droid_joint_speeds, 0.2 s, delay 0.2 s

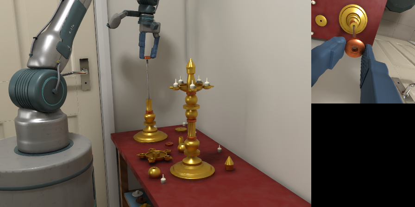R joints -37 32 69 5 83 -47, 505 379 371, -12 2 -99, -98 13 12, 31. Torso joints 127. Base. Camera -44 -1100 520, 36 90 -22, 92 -38 -3

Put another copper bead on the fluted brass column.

[0.00, 0.02, 0.03, 0.00, -0.05, -0.01, 0.75, 0.000, 0.000, 0.000, 0.00]
